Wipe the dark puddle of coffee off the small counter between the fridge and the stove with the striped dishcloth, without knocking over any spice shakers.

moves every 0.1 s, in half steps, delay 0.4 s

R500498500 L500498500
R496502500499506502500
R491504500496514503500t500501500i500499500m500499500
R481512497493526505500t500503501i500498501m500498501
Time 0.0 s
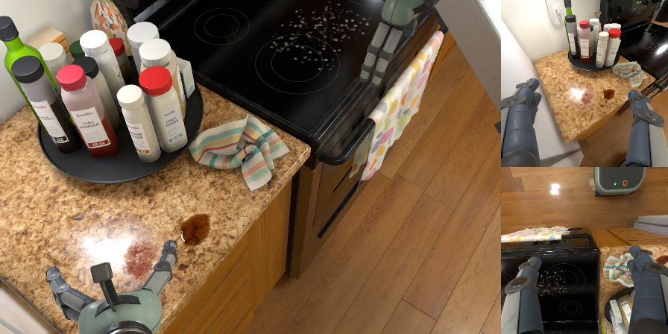C556 R559659416500600500441500420126t500425646i512574647m488574647e571609396 L452651310466551579594508534126t500575645i512426647m488426647e495629256

R472518497486540509500t500508503i500494502m500494502
R461526493483556511500t500504501i500497501m500497501
R454530493481570515500t500512504i500490503m500490503
R447534492478576516500t500501500i500499500m500499500
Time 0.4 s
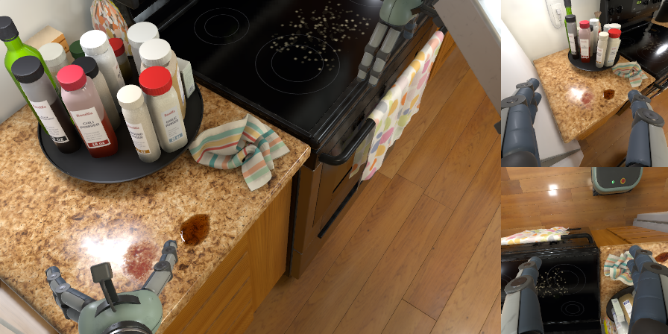C556 R558660416499600499436499423126t500426646i512573647m488573647e571609397 L452651310466551579594508534126t500575645i512426647m488426647e495628256

R446534491477580517500t500515503i500489503m500489503
R446534491477580517500t500495498i500504498m500504498
R447536490477580517500t500508501i500494501m500494501
R447536490477580517500t500493496i500504497m500504497
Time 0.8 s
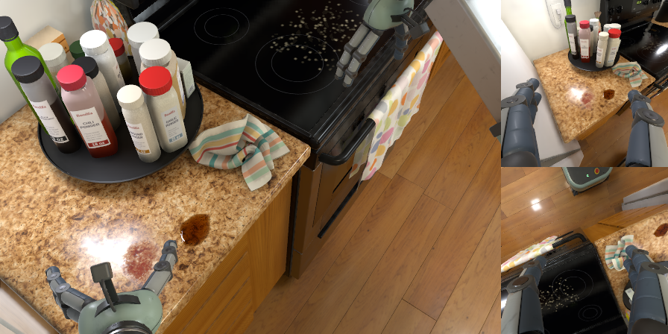C556 R549666414488599490411484457114t500435649i512566649m488566649e569615401 L452651310466551579594508534126t500575645i512426647m488426647e495628256

R447536490476580519500t500497497
R447536490476582519500i500502497m500502497
R448536488477582517500t500502499i500501499m500501499
R448536488477580517500t500514502i500492502m500492502
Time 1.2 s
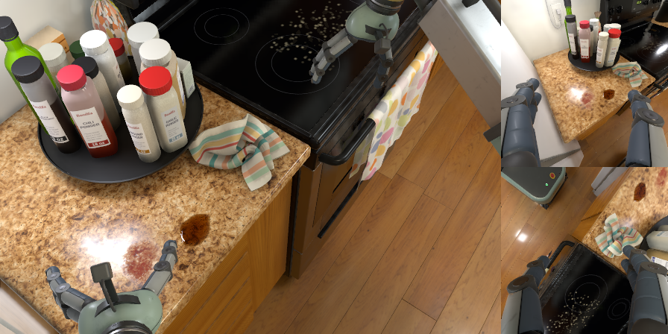C556 R540671413473595486404473500109t500438649i512564649m488564649e569620401 L452651310466551579594508534126t500575645i512426647m488426647e495628256

R446536487477580517500t500506501i500497501m500497501
R445536489477580517500t500511501i500491502m500491502
R445536489477580517500t500499500i500500499m500500499
R446536487477580517500t500509500i500492501m500492501
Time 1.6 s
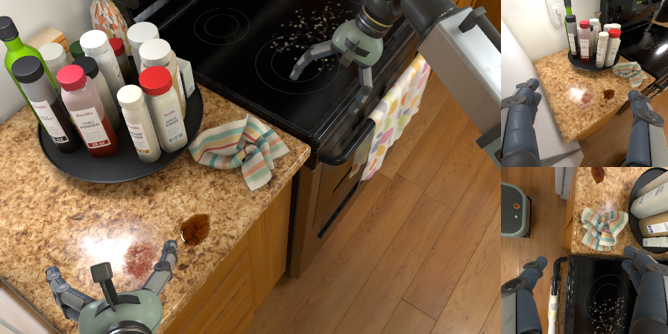C556 R530678411457590490420467551112t500436646i512565647m488565647e569629397 L452651310466551579594508534126t500575645i512426647m488426647e495628256

R446536487477580517500t500496499i500502499m500502499
R444534486477580517500t500509499i500492500m500492500
R443536488477580517500t500494498i500501498m500501498
R446534487477578517500i500500498m500500498
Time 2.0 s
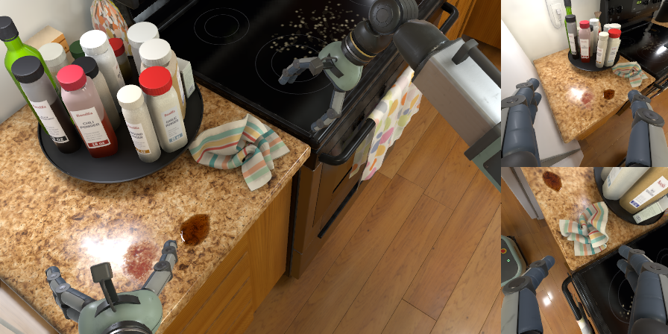C556 R520685409446584502459471586097t500445648i512559648m488559648e568638389 L452651310466551579594508534126t500575645i512426647m488426647e495628256

R448532488478574516500t500501499i500500499m500500499
R454526489481566515500t500498499i500501499m500501499
R460524490484556512500
R470518493488544510500
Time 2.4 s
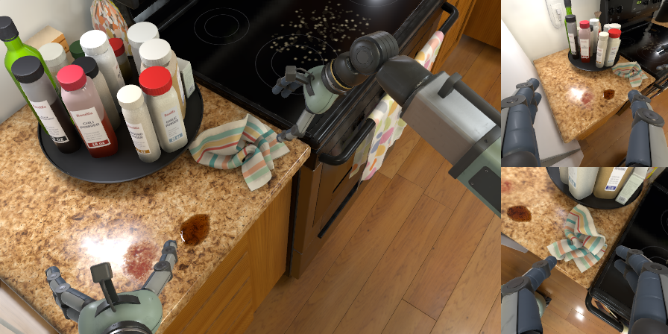C556 R508692407443579521515485598094t500445646i512556647m488556647e560647376 L452651310466551579594508534126t500575645i512426647m488426647e495628256

R480512496492530507500t500498500
R488506498495518504500
Ri500499500
Rm500499500
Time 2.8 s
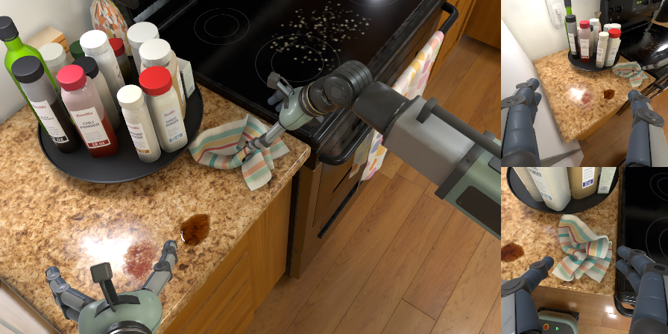C556 R502697406446578532547496588095t500444645i512556646m488556646e554651370 L452651310466551579594508534126t500575645i512426647m488426647e495628256

hold
hold
hold
hold
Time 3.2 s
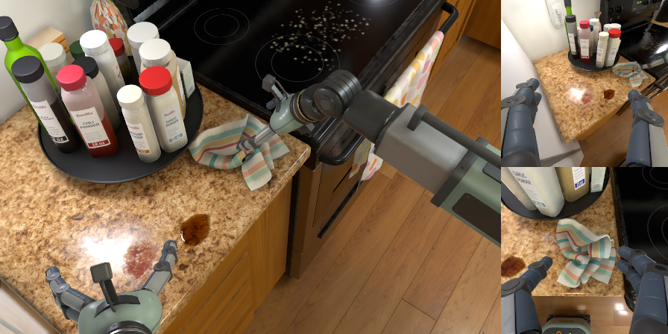C556 R499698405448577536557500582096t500443645i512556646m488556646e550653367 L452651310466551579594508534126t500575645i512426647m488426647e495628256

hold
hold
R495516504t500501500i500498500m500498500
R487536507t500507501i500494501m500494501
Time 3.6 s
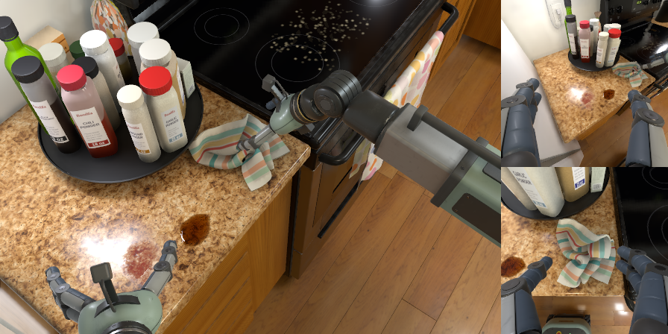C556 R499698405448577536556500583096t500443645i512556646m488556646e550653367 L452651310466551579594508534126t500575645i512426647m488426647e495628256

R479558509t500505500i500496500m500496500
R474568511t500510501i500492501m500492501
R476568512t500501500i500497500m500497500
R480560512t500501500i500497500m500497500
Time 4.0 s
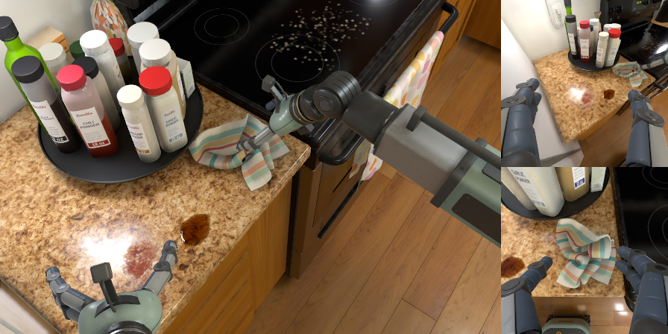C556 R498701406448577536556500583093t500444646i512554646m488554646e549655368 L452651310466551579594508534126t500575645i512426647m488426647e495628256

R484552509
R487546507t500502500i500497500m500497500
R490540506t500503500i500498500
R493536505498500499500t500504500i500496500m500496500
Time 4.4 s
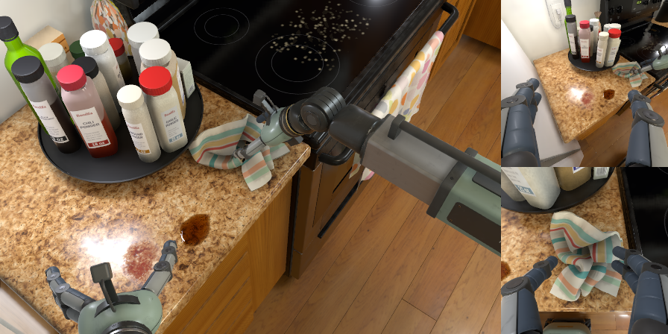C556 R494712408448578536556500583082t500450646i512549647m488549647e546662370 L452651310466551579594508534126t500575645i512426647m488426647e495628256

R495522504t500514499i500488500m500488500
Rt500523497i500481498m500481498
Rt500519497i500484498m500484498
Rt500520496i500482497m500480497
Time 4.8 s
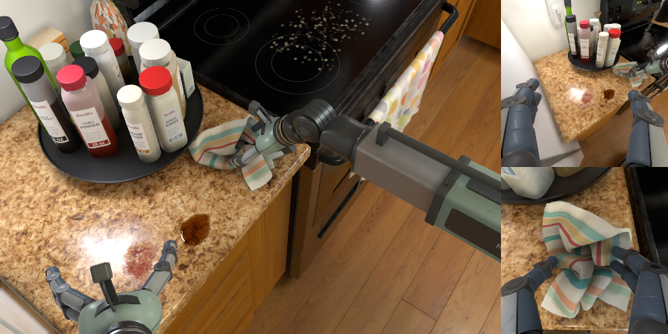C556 R492721409448578536556500583077t500452646i512546647m488546647e543671371 L452651310466551579594508534126t500575645i512426647m488426647e495628256

Rt500527491i500475494m500474494
Rt500528489i500474493m500473493
R500502500t500524489i500477493m500476493
Rt500518492i500482494m500480494
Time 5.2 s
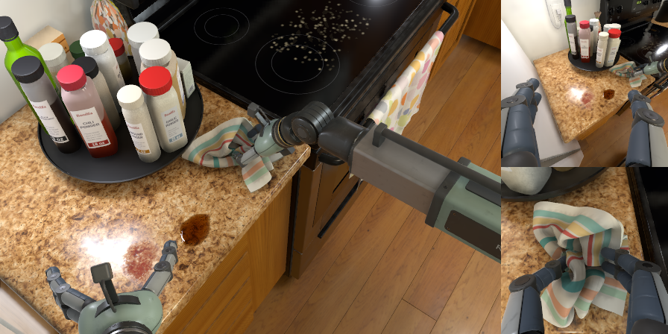C556 R492722410448578536556500583038t500474643i512528645m488530644e542672372 L452651310466551579594508534126t500575645i512426647m488426647e495628256

Rt500518492i500483494m500481494
Rt500519491m500481493
Rt500520490i500482493m500480493
R498498499t500521489i500481492m500480492
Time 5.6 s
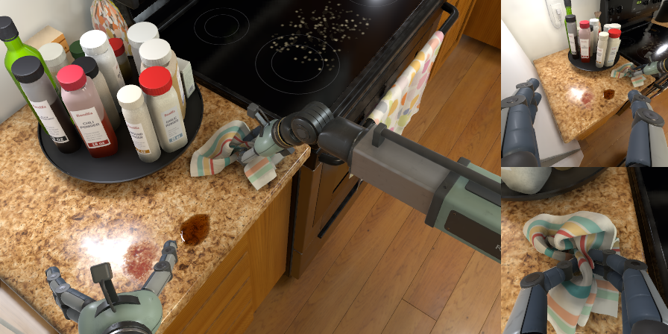C556 R492722409448578535556500583007t500489639i512512642m488514642e542672372 L452651310466551579594508534126t500575645i512426647m488426647e495628256

R497482494m500479492
R494460486t500522488i500481491m500479491
R493438476i500480491
R488428464500498500500t500523487m500479490
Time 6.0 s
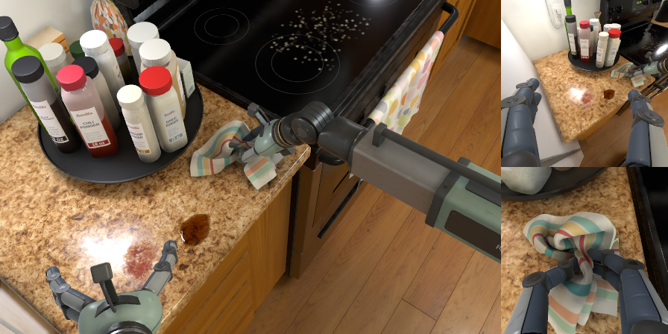C556 R492722409448578535556500583006t500489641i512511643m488513644e542672372 L452651310466551579594508534126t500575645i512426647m488426647e495628256

R481442442500492500500
R472462421500484500500
R467482405500480500500
R465494400498478499500t500524487m500479490
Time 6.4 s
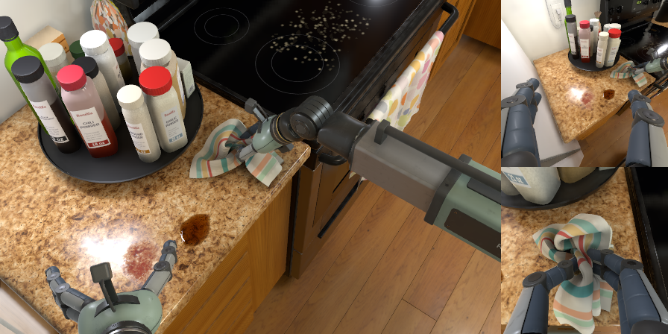C556 R490713406448578535556500583005t500489641i512510644m488511644e542664369 L452651310466551579594508534126t500575645i512426647m488426647e495628256

R471500414498482499500
R478500436498486499500i500480490
R488500464i500479490m500479490
hold
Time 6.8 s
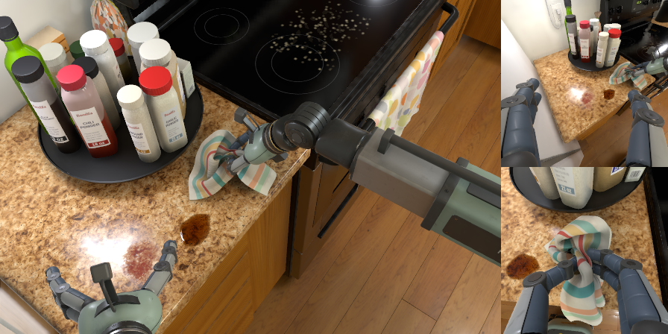C556 R485708390445578530547500588005t500489642i512510644m488511644e539661358 L452651310466551579594508534126t500575645i512426647m488426647e495628256

hold
R500498500500498500500t500525486
Rm500478490
hold
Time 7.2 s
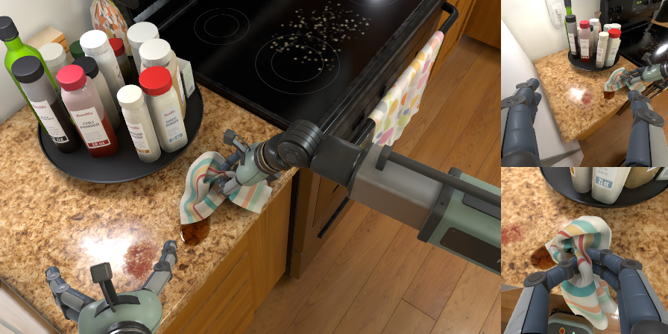C556 R482709381444579526542500591005t500489642i512510644m488511645e538661353 L452651310466551579594508534126t500575645i512426647m488426647e495628256

Rm500478489
Ri500478490
Rm500478489
Rt500526485i500478489
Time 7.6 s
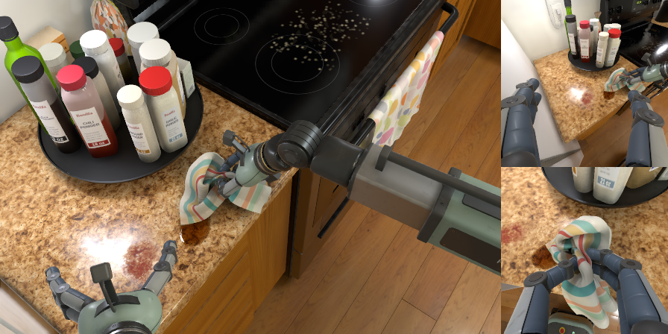C556 R482709381444579526541500591005t500489642i512510644m488511645e538661353 L452651310466551579594508534126t500575645i512426647m488426647e495628256

hold
hold
hold
R496514486500498500500
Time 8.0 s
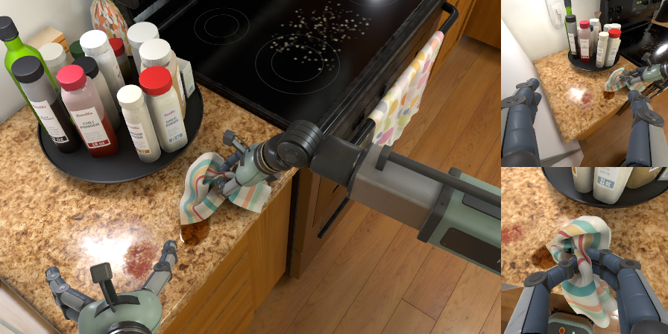C556 R482708381444579526541500591005t500488643i512510645m488510645e538660353 L452651310466551579594508534126t500575645i512426647m488426647e495628256

R492528473500494500500
R487540461500492500500
R486544458500492500500
R485546456500492500500
